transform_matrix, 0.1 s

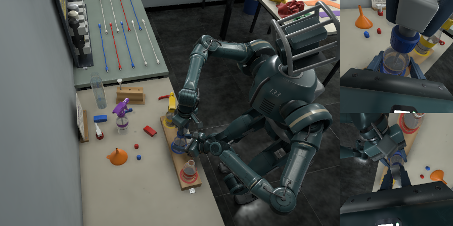R 501 45 182, 0 0 -100, 85 52 0, 20. L 508 30 75, 60 -64 -48, -73 -69 0, 64. Base. Camera 773 631 1087, -21 -59 -78, -96 28 4
right matrix: -0.520 0.854 -0.003 0.501 0.854 0.520 0.004 0.045 0.005 0.000 -1.000 0.182; gripper: 0.020
left matrix: 0.333 -0.727 0.601 0.508 -0.348 -0.687 -0.638 0.030 0.876 0.004 -0.482 0.075; gripper: 0.064
base: 0.000 0.000 0.000

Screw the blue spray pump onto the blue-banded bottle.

right matrix: -0.520 0.854 -0.004 0.501 0.854 0.520 0.010 0.046 0.010 0.001 -1.000 0.182; gripper: 0.000
left matrix: 0.333 -0.727 0.600 0.508 -0.348 -0.686 -0.639 0.030 0.876 0.004 -0.482 0.075; gripper: 0.051
